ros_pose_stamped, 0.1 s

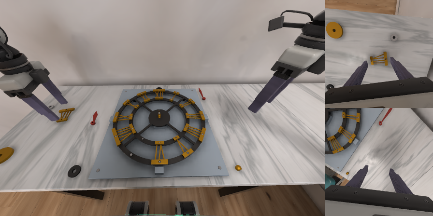R 405 -320 117, 0 0 -100, 52 -86 0, 77. L 450 415 41, 0 0 -100, 97 25 0, 82. Base. Head 0 46. Camera 151 0 355, 70 0 -72, 0 -100 0
right_pose: {position: {x: 0.4046, y: -0.3197, z: 0.1170}, orientation: {x: 0.963, y: 0.269, z: -0.001, w: 0.001}}
right_gripper: {position: 0.0772}
left_pose: {position: {x: 0.4498, y: 0.4150, z: 0.0410}, orientation: {x: 0.613, y: 0.790, z: 0.000, w: 0.002}}
left_gripper: {position: 0.0822}
base: {forward: 0.0000, left: 0.0000, turn_left: 0.000}
head: {pan: -0.001, tilt: 0.800}

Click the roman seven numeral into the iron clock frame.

right_pose: {position: {x: 0.4047, y: -0.3197, z: 0.1169}, orientation: {x: 0.963, y: 0.269, z: -0.001, w: 0.001}}
left_pose: {position: {x: 0.4498, y: 0.4150, z: 0.0370}, orientation: {x: 0.613, y: 0.790, z: 0.000, w: 0.002}}
base: {forward: -0.0001, left: 0.0000, turn_left: 0.000}
head: {pan: -0.002, tilt: 0.800}
